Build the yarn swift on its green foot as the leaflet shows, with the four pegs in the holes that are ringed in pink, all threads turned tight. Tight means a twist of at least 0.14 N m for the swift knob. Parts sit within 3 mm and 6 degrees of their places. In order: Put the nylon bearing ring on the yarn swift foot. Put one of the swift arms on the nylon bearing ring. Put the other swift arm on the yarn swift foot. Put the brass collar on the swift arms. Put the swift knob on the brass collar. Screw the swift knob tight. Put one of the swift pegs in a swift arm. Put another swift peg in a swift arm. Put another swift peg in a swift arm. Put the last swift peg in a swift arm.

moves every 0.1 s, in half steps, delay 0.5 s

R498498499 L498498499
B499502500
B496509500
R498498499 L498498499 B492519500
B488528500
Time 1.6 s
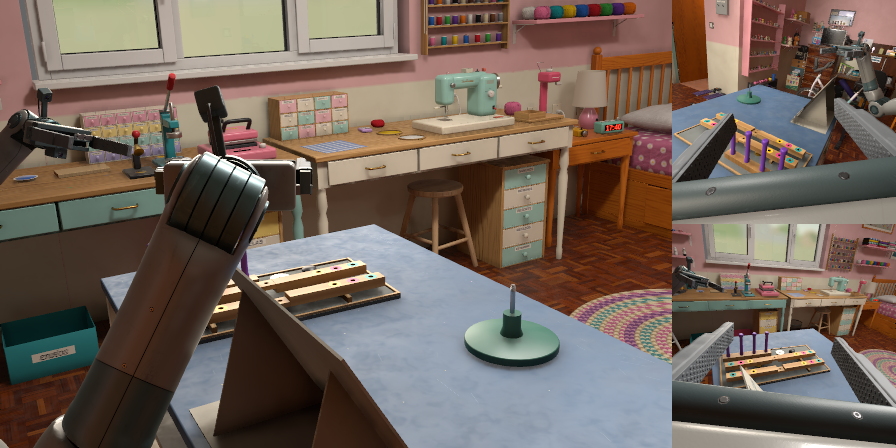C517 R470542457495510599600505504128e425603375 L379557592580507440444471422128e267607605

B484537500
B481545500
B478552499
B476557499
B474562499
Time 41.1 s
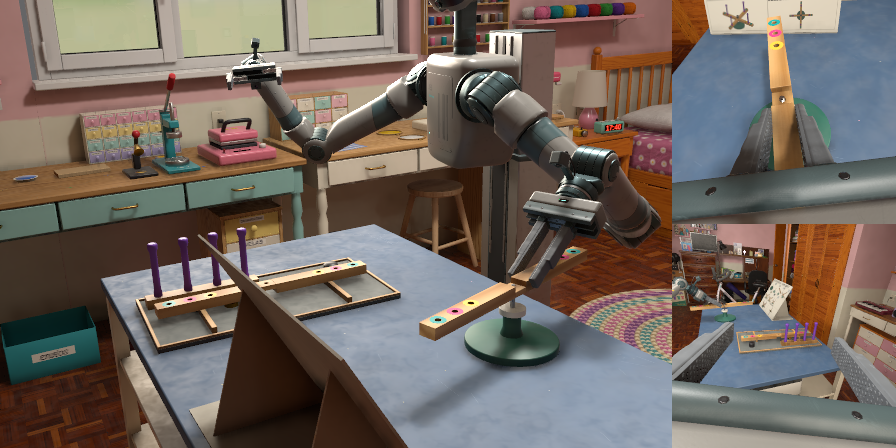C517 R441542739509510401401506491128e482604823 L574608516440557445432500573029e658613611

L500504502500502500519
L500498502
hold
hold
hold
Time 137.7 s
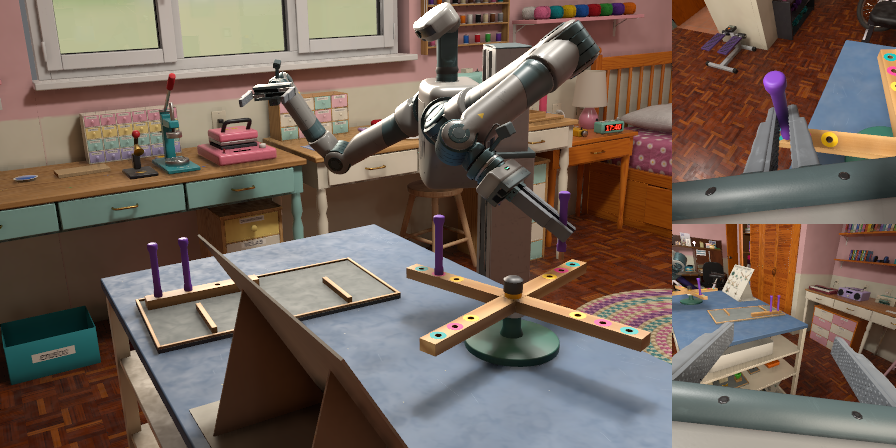C517 R439562797483510402402506517128e500623867 L601598538569558457447500415012e617522610

L500520502
L502512501
hold
hold
hold
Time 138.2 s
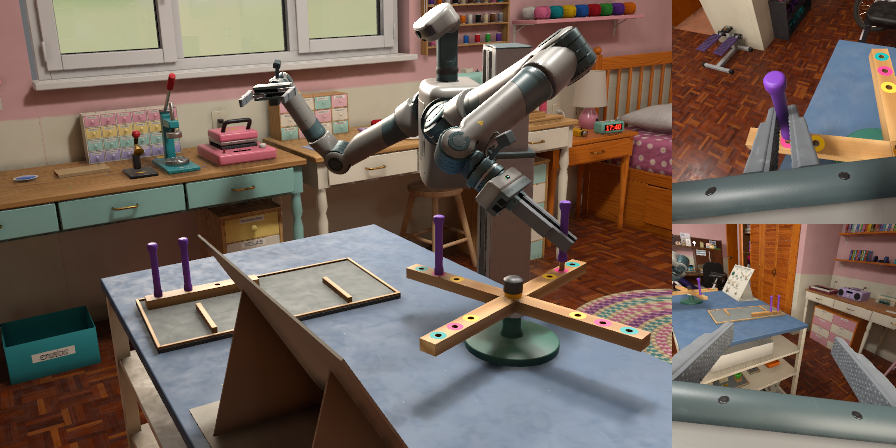C517 R439562797483510402402505517128e500623867 L600601535569558456446500416012e616524608

L502502501
L502506501
L502508501
L500504502500500500520
hold
hold
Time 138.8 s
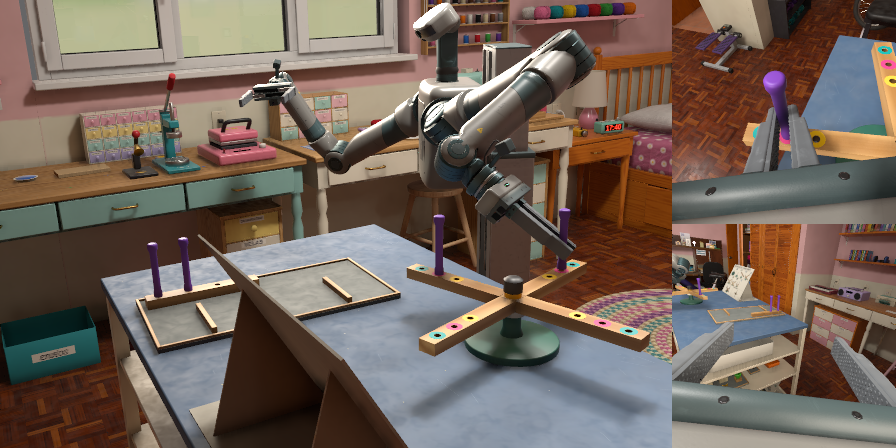C517 R439562797483510402402505517128e500623867 L600604535569558456446500416012e616525607

hold
L502498501
hold
hold
L483482515
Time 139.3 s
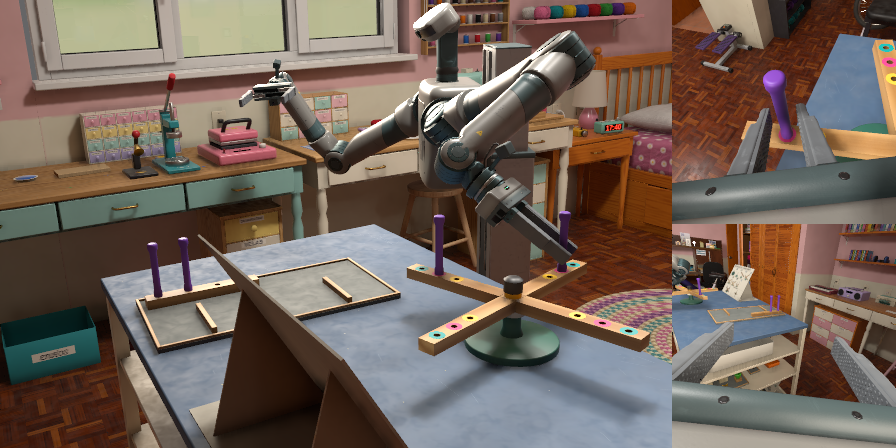C517 R439562797483510402402505517128e500623867 L600605535569558456446500416032e615526607

L460466529
L433456546500508500500
L417458556500516500500e484484502
L401470565500528500500e485488500
L388480572498538500500e479488497
L377488575498544499500e456468499
L370494574498548499500e443470494
L366498572498548499500e435478488
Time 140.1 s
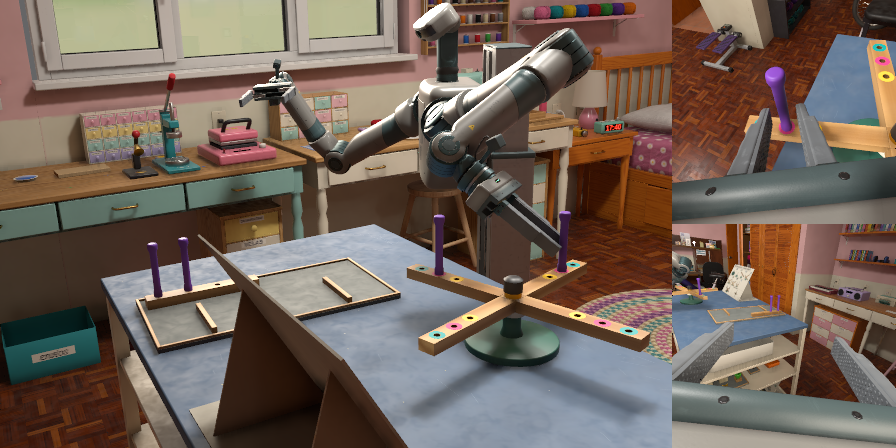C517 R439562797483510402402505517128e500623867 L593600540568558455445500417032e613523607

L361500569500548498500e424478486
L359502563500550498500e419486483
L356504560500550498500e418494480
L353506556498552500500e411492484
L352508552498552500500e411500482
